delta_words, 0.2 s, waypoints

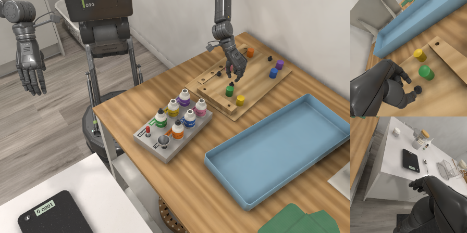R -446 764 801, 0 100 0, 22 0 -98, 96, tips 15 -12 123, 21 106 124, 4 106 125, -13 107 122, -28 104 102. L 269 1017 1079, 0 100 0, -71 0 71, 10, tips 15 -29 124, 15 -65 126, 6 -43 74, -10 -40 66, -22 -39 60. Base. Camera 1081, 0 77 64, 100 0 0

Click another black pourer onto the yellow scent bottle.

R right 0 L down 19 close 1t500499500i500502500m500500500r500499500l500500500 B500500500
